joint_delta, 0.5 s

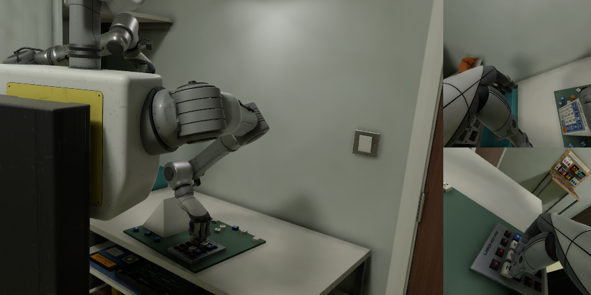R joints 82 19 -112 69 -80 88 2, 522 -90 42, 0 0 -100, -49 -87 0, 0, tips 19 44 123, 19 58 123, 7 47 80, -11 44 71. L joints 80 60 -46 128 71 -102 79, 591 160 493, 0 0 -100, -100 0 0, 104, tips 9 10 133, 25 -112 135, 6 -113 135, -11 -113 131. Torso joints 829. Base. Camera -667 -537 621, 93 30 -20, 32 -94 7

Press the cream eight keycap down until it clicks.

R483487495471494492486500t501505498i501495498m500500495r500500496 L500497498494498502496500
